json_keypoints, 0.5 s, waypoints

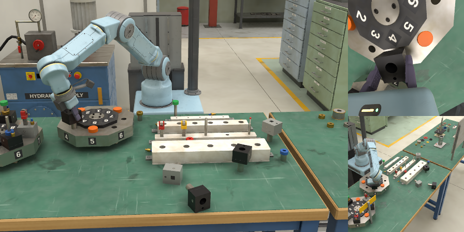R 560 -280 118, -25 24 -94, 70 71 0, 48. Base. Camera 1800 0 655, -92 4 -40, 5 100 0
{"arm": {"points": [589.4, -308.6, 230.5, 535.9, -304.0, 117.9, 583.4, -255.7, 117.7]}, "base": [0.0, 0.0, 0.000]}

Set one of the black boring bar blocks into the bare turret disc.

{"arm": {"points": [589.5, -309.1, 219.9, 539.6, -300.9, 107.6, 578.4, -261.4, 106.9]}, "base": [0.0, 0.1, 0.000]}
